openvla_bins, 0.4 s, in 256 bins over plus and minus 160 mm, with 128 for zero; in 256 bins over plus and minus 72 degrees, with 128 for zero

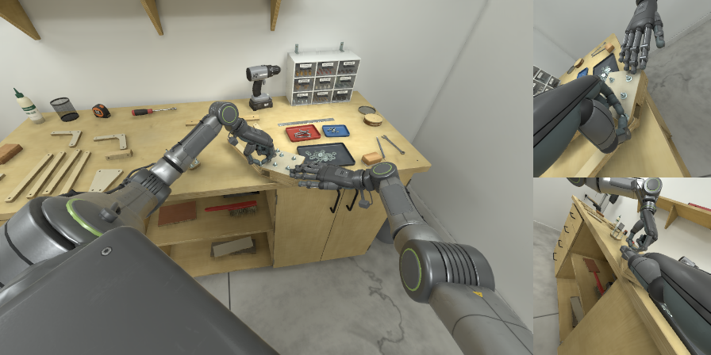R 176 60 847, -33 52 79, -80 -60 7, 28, tips 66 123 89, 30 164 123, 5 173 131, -20 166 123, -47 145 104. L -21 -54 891, 0 71 70, -97 17 -18, 0, tips 21 -42 128, 22 -66 130, 8 -53 75, -12 -51 67, -26 -50 60. Camera 1545, 0 -72 -70

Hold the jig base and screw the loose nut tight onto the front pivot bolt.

128 128 128 128 128 128 28 128 128 128 128 128 128 128 126 129 128 128 128 128 128 128 130 129 128 128 159 158 0 128 128 128 128 128 128 128 128 128 128 128 128 128 128 128
